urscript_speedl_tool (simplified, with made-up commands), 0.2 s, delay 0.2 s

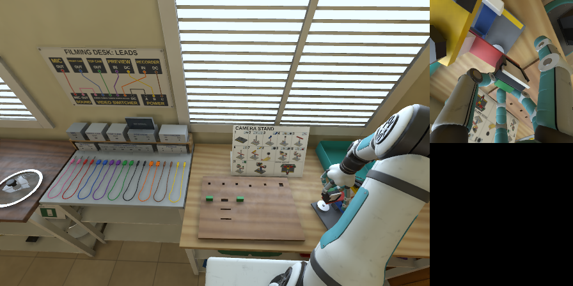R 516 746 449, -1 100 2, -100 -1 9, 23, tips 0 -22 147, 89 -29 145, 14 22 147, -6 8 141, -100 -32 140. Base. Camera 1720, 0 71 70, 100 0 0

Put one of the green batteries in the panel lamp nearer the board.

speedl(in_tool([-0.002, 0.003, -0.010, 0.00, 0.00, 0.00]), a=5)
rq_move(212)
set_thumb([0.000, -0.008, 0.002])
set_index([0.000, 0.000, 0.000])
set_middle([0.003, 0.006, 0.001])
set_ring([-0.005, 0.005, 0.000])
set_little([0.000, 0.000, 0.000])
set_base([0.000, 0.000, 0.00])
